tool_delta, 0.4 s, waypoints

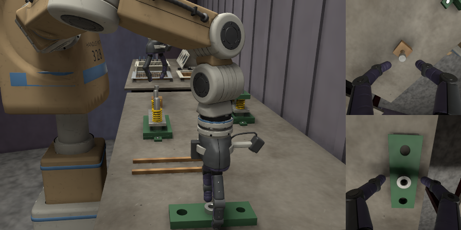R 72 338 508, 0 100 0, 6 0 -100, 68, tips 0 -43 146, 0 42 146. L -68 234 1274, 0 100 0, -69 0 -72, 46, tips 0 31 146, 0 -31 146. Base. Camera 360, 0 30 95, 100 0 0

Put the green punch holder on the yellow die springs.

R500500509500500500501t500500500i500500500 L500500500500500500501t500500500i500499500 B500500500
